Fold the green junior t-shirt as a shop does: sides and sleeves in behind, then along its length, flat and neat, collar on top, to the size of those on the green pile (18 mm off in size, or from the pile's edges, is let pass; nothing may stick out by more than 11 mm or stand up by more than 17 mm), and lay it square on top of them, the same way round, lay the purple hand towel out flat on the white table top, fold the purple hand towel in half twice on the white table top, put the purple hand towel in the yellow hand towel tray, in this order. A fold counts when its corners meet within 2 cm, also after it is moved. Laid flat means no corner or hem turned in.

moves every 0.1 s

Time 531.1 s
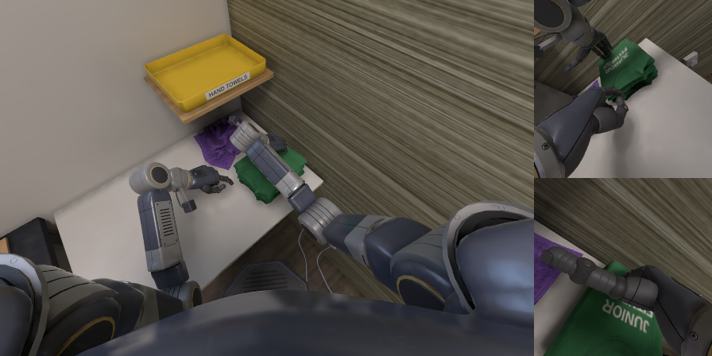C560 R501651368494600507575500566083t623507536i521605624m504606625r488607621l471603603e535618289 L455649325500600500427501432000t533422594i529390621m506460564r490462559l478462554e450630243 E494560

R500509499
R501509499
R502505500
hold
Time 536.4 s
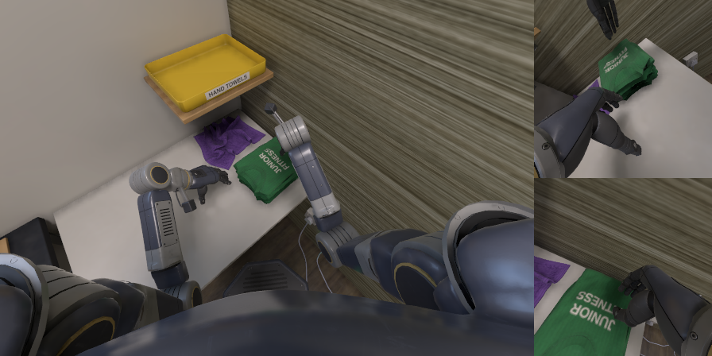C560 R518635360470594514575514565031t515524624i521570626m504570625r488571621l472573609e546626277 L455649325500600500427500432095t516508624i521394624m504402626r486401623l472408608e450630243 E494560

Lr501488498l500482493
Ll501492496
Lr501498499l500493496
R502499497501500500500
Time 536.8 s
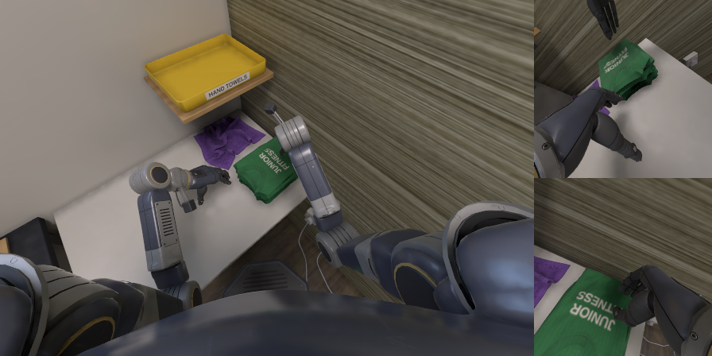C560 R518635359470594515575514565031t515524624i521570626m504570625r488571621l472573609e546626277 L455649325500600500427500432096t516513623i521394624m504394625r487394622l472397603e450630243 E494560

R504498494
R506497491501500501500
R508496489501500502500 Ll499498499
R508495488502500502500
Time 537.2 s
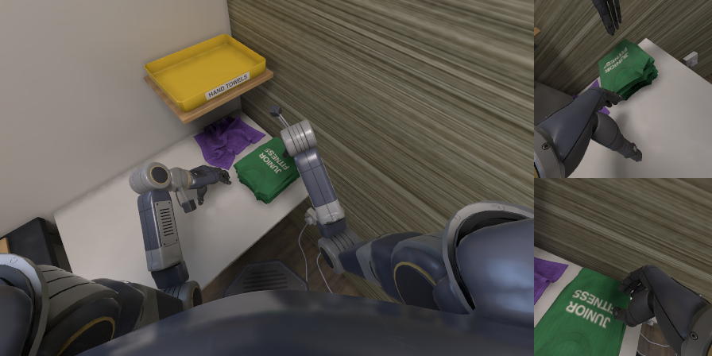C559 R521633356468593516575514565031t515524624i521570626m504570625r488571621l472573609e548627273 L455649325500600500427500432096t516513623i521394624m504394625r488393621l472397603e450630243 E494560

R508495487502500501500
R509495487502500501500
R509496488
R507496489501501501500
